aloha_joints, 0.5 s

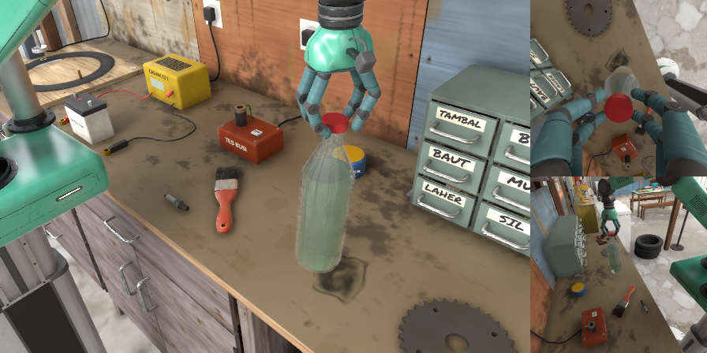R joints -45 43 65 0 72 165, 474 420 310, 0 0 -100, -49 -87 0, 34, tips 19 -25 146, 18 25 147, -18 25 147, -18 -25 147. Torso joints 928. Camera 817 -86 643, -58 57 -58, 73 68 -6
[-0.792, 0.742, 1.140, 0.003, 1.255, 2.874, 0.27, 0.019, -0.025, 0.146, 0.018, 0.025, 0.147, -0.018, 0.025, 0.147, -0.018, -0.025, 0.147, 0.928]

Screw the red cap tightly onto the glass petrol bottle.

[-0.814, 0.687, 1.244, 0.004, 1.207, 2.807, 0.31, 0.019, -0.028, 0.146, 0.018, 0.028, 0.147, -0.018, 0.026, 0.146, -0.018, -0.028, 0.147, 0.928]
